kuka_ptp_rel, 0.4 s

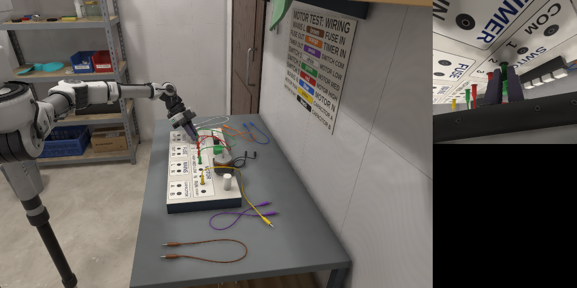R joints -94 86 102 66 -129 -66 79, 650 470 72, 47 -38 -79, 63 78 0, 10. Torso joints 673. Base. Camera 622 -579 636, 10 86 -50, 99 -12 -1

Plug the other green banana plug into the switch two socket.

PTP_REL {A1 0.29, A2 -0.33, A3 0.72, A4 -0.39, A5 -0.21, A6 0.48, A7 0.47}
GRIP(0.0)
